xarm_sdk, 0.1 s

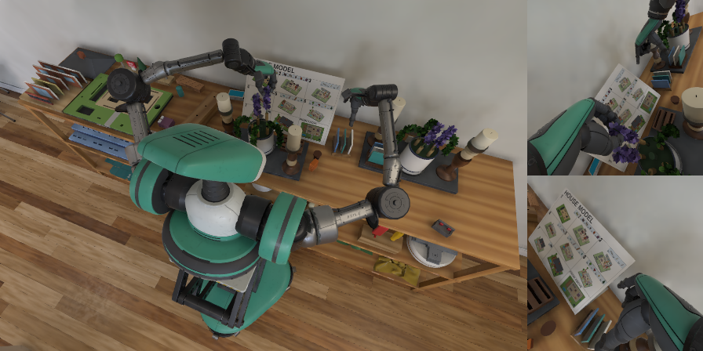R 613 -273 1031, -4 10 -99, 91 42 0, 72, tips 15 -12 123, 15 106 124, 6 43 75, -10 40 66, -21 39 60. L 515 29 1122, 1 -1 -100, -87 49 -1, 15, tips 16 -38 125, 22 -69 127, 3 -66 126, -10 -40 66, -22 -39 59. Base. Camera -168 -256 1815, 45 20 -87, 37 -93 -2
right.set_servo_cartesian([613.1, -272.8, 1031.4, 179.7, -5.9, 114.6])
right.set_gripper_position(636)
right.move_thumb(15.2, -12.2, 123.0)
right.move_index(15.3, 105.9, 123.6)
right.move_middle(6.4, 43.4, 74.7)
right.move_ring(-9.8, 40.3, 66.1)
right.move_little(-21.0, 39.2, 59.7)
left.set_servo_cartesian([515.5, 28.7, 1121.8, -179.3, 0.0, -119.7])
left.set_gripper_position(132)
left.move_thumb(15.7, -37.7, 124.5)
left.move_index(22.1, -69.1, 126.6)
left.move_middle(3.0, -66.2, 126.3)
left.move_ring(-9.7, -40.5, 66.3)
left.move_little(-21.6, -39.3, 59.3)
base.move(0.0, 0.0, 0.0)

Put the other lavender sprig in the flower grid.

right.set_servo_cartesian([613.1, -272.8, 1031.4, 179.6, -5.8, 114.6])
right.set_gripper_position(634)
right.move_thumb(14.8, -11.7, 122.8)
right.move_index(15.2, 105.9, 123.6)
right.move_middle(6.5, 43.5, 74.8)
right.move_ring(-9.9, 40.5, 65.3)
right.move_little(-21.5, 39.5, 59.0)
left.set_servo_cartesian([515.8, 28.5, 1120.7, -179.3, 0.0, -119.7])
left.set_gripper_position(1)
left.move_thumb(15.5, -42.7, 122.7)
left.move_index(21.7, -66.7, 126.4)
left.move_middle(3.3, -64.0, 125.4)
left.move_ring(-9.8, -40.8, 65.9)
left.move_little(-21.2, -39.4, 59.5)
